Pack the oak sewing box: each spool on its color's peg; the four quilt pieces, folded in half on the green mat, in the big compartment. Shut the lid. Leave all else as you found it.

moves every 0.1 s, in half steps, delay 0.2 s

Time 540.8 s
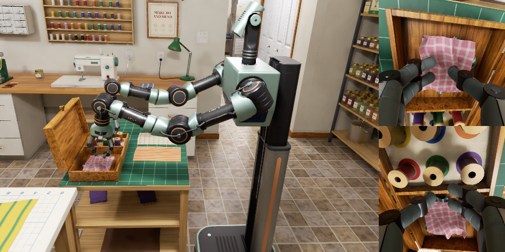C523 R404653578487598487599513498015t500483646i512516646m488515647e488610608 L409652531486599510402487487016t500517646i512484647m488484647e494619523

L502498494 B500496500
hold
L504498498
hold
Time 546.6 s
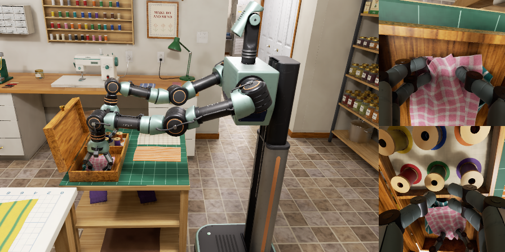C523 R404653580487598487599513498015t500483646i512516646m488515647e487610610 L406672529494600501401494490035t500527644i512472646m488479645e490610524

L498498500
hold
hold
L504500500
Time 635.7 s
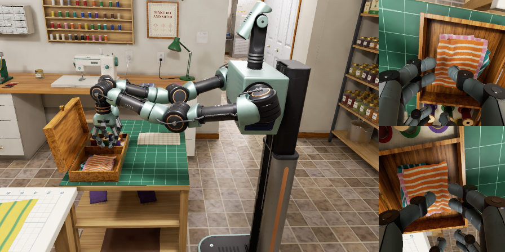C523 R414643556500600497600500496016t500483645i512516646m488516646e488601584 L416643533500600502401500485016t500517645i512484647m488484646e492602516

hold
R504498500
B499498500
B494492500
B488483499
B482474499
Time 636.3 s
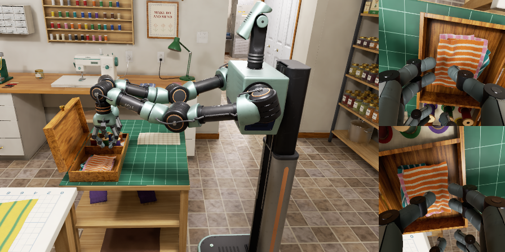C523 R414643556500600497600500496016t500483645i512516646m488516646e488601584 L416643533500600502401500485016t500517645i512484647m488484646e492602516

B476465498
B470458498
B467453498
B463448498
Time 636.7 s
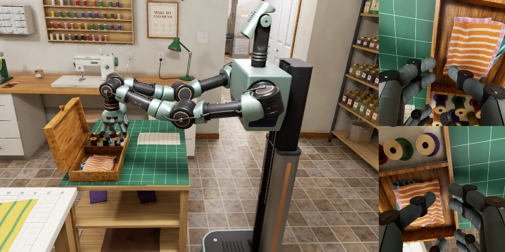C523 R421643569500600497600500495016t500483645i512516646m488516646e494602595 L423643546500600502401500486016t500517645i512484647m488484646e498602527

B462446498
B460444497
B460444497
B462447497
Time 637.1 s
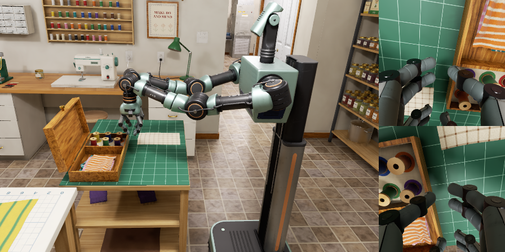C523 R436643594500600497600500495016t500483645i512516646m488516646e508601617 L438643571500600502401500486016t500517645i512484647m488484646e512602549

B464448498
R502500496502500500500 B467452498
B471459498
B476467498
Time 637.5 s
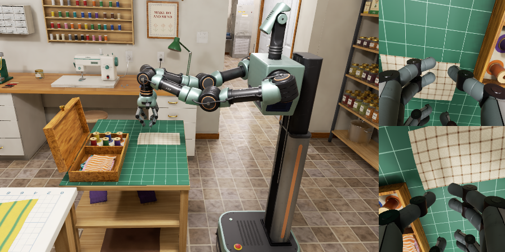C523 R451643619500600497600500494016t500483645i512516646m488516646e524601642 L453643596500600501401500487016t500517645i512484647m488484646e527602574

R502498494 B482474499
B488482499
B494491500
hold
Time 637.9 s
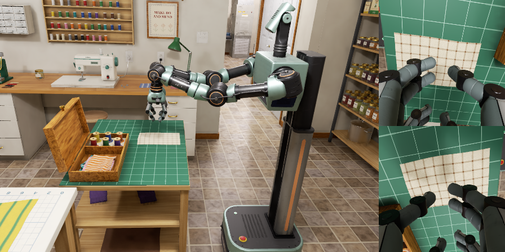C523 R460643634500600497600500493016t500483645i512516646m488516646e534601658 L462642611500600501401500487016t500517645i512484647m488484646e537602590

hold
hold
hold
hold
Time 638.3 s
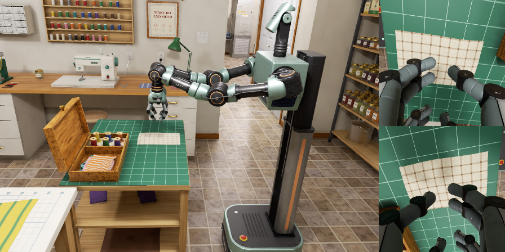C523 R460643634500600497600500493016t500483645i512516646m488516646e535601660 L462643611500600502401500487016t500517645i512484647m488484646e538602592

hold
hold
hold
hold
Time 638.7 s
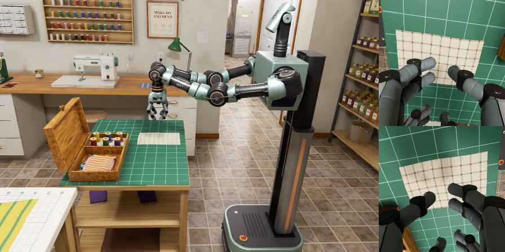C523 R461643635500600497600500493016t500483645i512516646m488516646e535601660 L462643612500600502401500487016t500517645i512484647m488484646e538602592

hold
R506500502t500493500i500506500m500506500 L506500500t500506500i500494500m500494500
R506502502t500485500i500515500m500515500 L506502500t500515500i500486500m500486500
R508508502498500500500t500485500i500515500m500515500 L508508498502500500500t500515500i500485500m500485500
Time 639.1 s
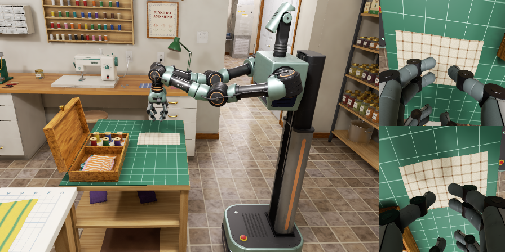C523 R461643634500600497600500493016t500483645i512516646m488516646e535601660 L462643611500600502401500487016t500517645i512484647m488484646e538602592

R508512504498498500500 L508512496
R510516506498498500500 L508516496504500500500
R510516506 L508516498t500502500
R510518506496498500500 L510518496504500500500
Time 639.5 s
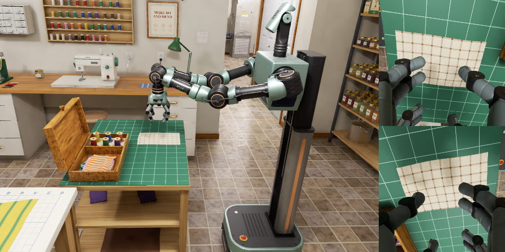C523 R461645635500600496600500494046t500468645i512531646m488531646e536604660 L463645611500600503401500487046t500532645i512469647m488469646e539605592

R510518506 L510518498
R510516504 L508516498504498500500
R508514502498498500500 L508514498
R506508502 L508510496
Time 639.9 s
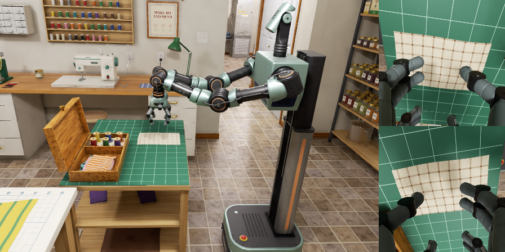C523 R463649636500600494600499495048t500467645i512532646m488532646e537609661 L464649611500600505401501487048t500533645i512468647m488468646e540609592

R506504502
R506502502 L504500500
hold
hold
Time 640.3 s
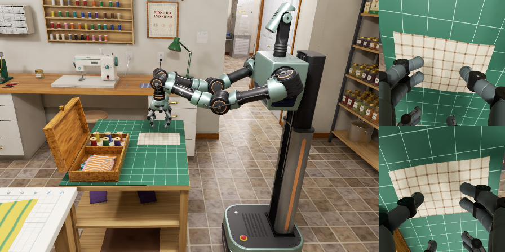C523 R464651637501600493600499496048t500467645i512532646m488532646e538611661 L465652610500600506401501487048t500533645i512468647m488468646e541612591

hold
R502500500 L504502500
R502504500 L504506502
R502512502 L504514502
R504522502502500500500 L504520502498500502500
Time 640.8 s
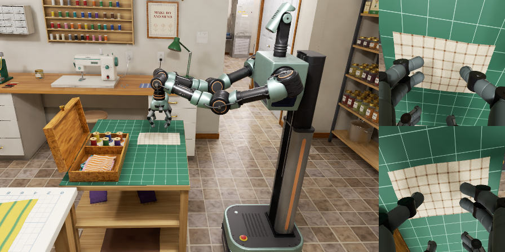C523 R463652637501600494600499496048t500467645i512532646m488532646e538611661 L465652610500600506401501487048t500533645i512468647m488468646e541612592

R504528502504500500500 L504526502496500500500
R502530502 L502530502496500500500
R502530502504498502500 L502530502496498500500
R504530502 L504532502
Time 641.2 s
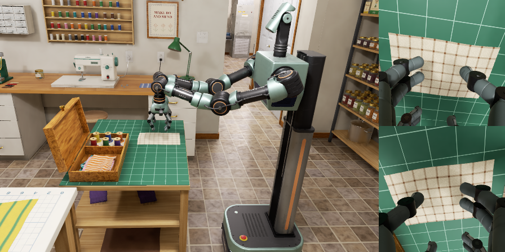C523 R463657637501600495600499496048t500467645i512532646m488532646e539612661 L465657611500600505401501487048t500533645i512468647m488468646e542613592

R504532502504500500500 L504532502496500500500
R502530502504500500500 L504532500
R502530502 L504530500498500502500
R504530500 L504530498
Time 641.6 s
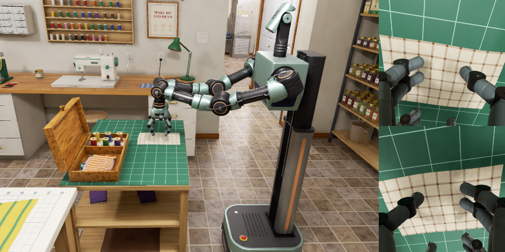C523 R463665637500600498600500497048t500467645i512532646m488532646e540614661 L465664611500600502401501486048t500533645i512468647m488468646e542613592

R504530502 L504528500
R504524502 L504522500
R504514500 L504516500
R504508500 L504510498
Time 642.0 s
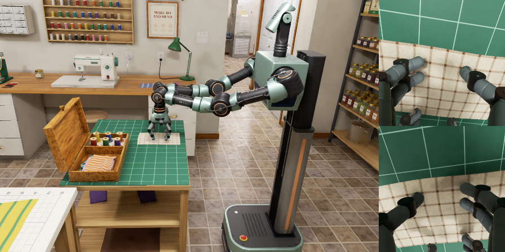C523 R463671638500600498600500497048t500467645i512532646m488532646e540614662 L465671611500600502401500486048t500533645i512468647m488468646e543615592

hold
hold
hold
hold
hold
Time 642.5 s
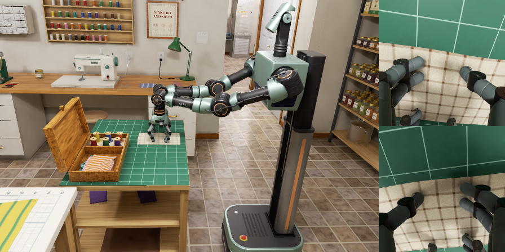C523 R463673637500600498600500497048t500467645i512532646m488532646e540614662 L465673611500600502401500486048t500533645i512468647m488468646e543615592

R506498502
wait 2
R504496500
hold
L504498500
R504500500 L504500500
R504504500 L504504500
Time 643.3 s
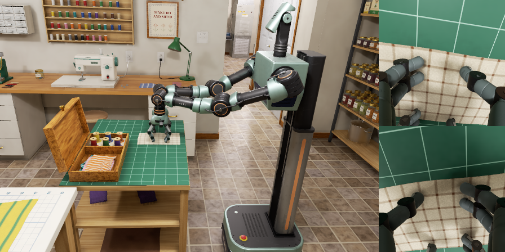C523 R463673638500600498600500497048t500467645i512532646m488532646e540615662 L465673611500600502401500486048t500533645i512468647m488468646e543615592

R504506500 L504506500
R504506500 L504506500
R504508502 L504508500
R504508502
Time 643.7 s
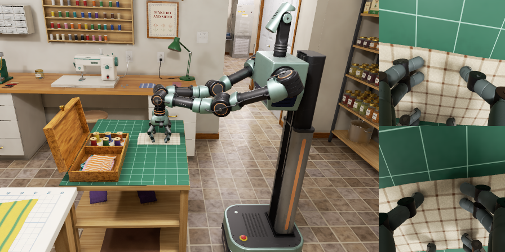C523 R463674637500600498600500497048t500467645i512532646m488532646e540615662 L464674611500600502401500486048t500533645i512468646m488468646e543615592

hold
Ri500501501 Li500499501
R504510500 Lm500499501
hold
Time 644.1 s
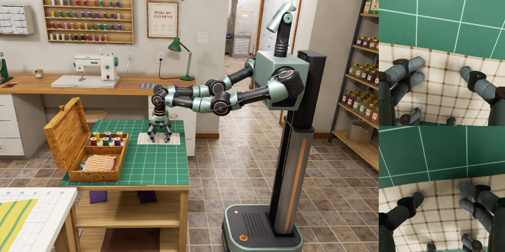C523 R463674637500600498600500497048t500466645i512532646m488532646e540614662 L465674612500600502401500486048t500533645i512468646m488468646e542614592

Rm500501501
hold
Rt500501501i500501502
hold
R504510502t500504500i500497501m500496500 Lt500496500i500503501m500504500
Rt500506500i500495500m500495500 Lt500495500i500504500m500505500
Rm500495500 Lt500495500i500505500
Rt500506500i500495500m500495500 Lt500495500i500505500m500505500
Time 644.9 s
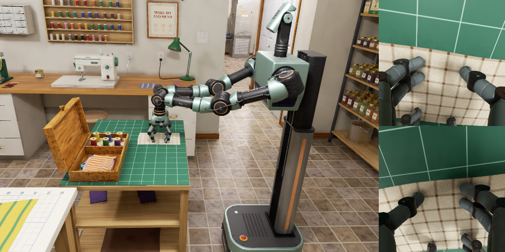C523 R463674637500600498600500497046t500467646i512531647m488530647e539614662 L465674612500600502401500486046t500532646i512469646m488469647e542613592

Rt500501500i500499500m500495500 Lt500495500m500505500
Rt500501499m500495500 Lt500495500i500505500
Rm500495500 Lt500495500m500506500
Rm500494500 Lt500494500i500505500
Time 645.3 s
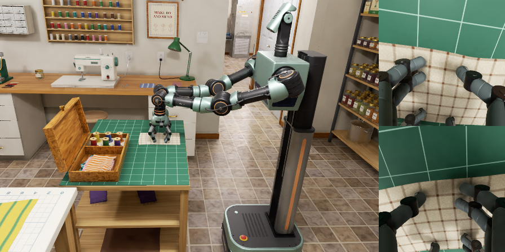C523 R463674637500600498600500497041t500469646i512531647m488524647e539614662 L465674612500600502401500486040t500527646i512470647m488471647e542613592

Lt500494500i500501500m500506500
Rm500499500 Lt500494500m500501500
Rt500506499i500496500m500495499 L500510498t500494500
Rt500511498i500493499m500492498 Lt500493499m500501499
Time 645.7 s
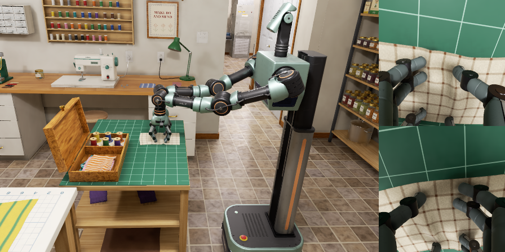C523 R464674637500600498600500497039t500470645i512530646m488523647e539614662 L465674612500600502401500486034t500523646i512471647m488472647e542613592

Rt500513497i500490498m500489497 Lt500493499
Rt500511497i500489498m500489497 Lt500495498i500504499m500505499
Rt500507498i500487498m500492498 Lt500492497i500508499m500508499
R498508502t500505499i500487498m500494499 Lt500488495i500512498m500511498
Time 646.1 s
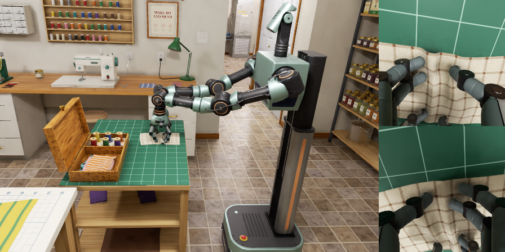C523 R464674637501600498600499497024t500481643i512529646m488515645e539614662 L465674612499600502401500486030t500518646i512470647m488472647e542614592

Rt500497504i500503501m500501503
Rt500497504m500501503 Lt500493497i500512498m500508498
R500500500500500500500t500499503m500500503 L500500500500500500500t500496499i500512498m500505499
Rt500502501m500497501 Lt500497499
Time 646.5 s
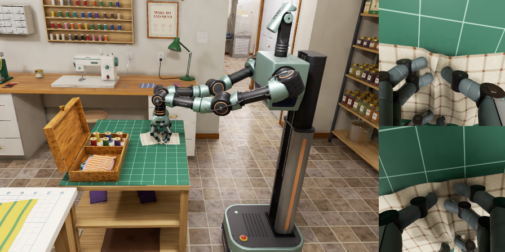C523 R464674637500600498600500497017t500484644i512526645m488511645e539614662 L465674612500600502401501486012t500507641i512473646m488482645e542614592

Rt500504501m500496501 Lt500497500i500508499m500503500
Rt500504500m500499499 Lt500497500i500505500m500503500
Rt500505500m500499499 Lt500497500m500503500
Rt500505500 Lt500496499i500504499m500504499
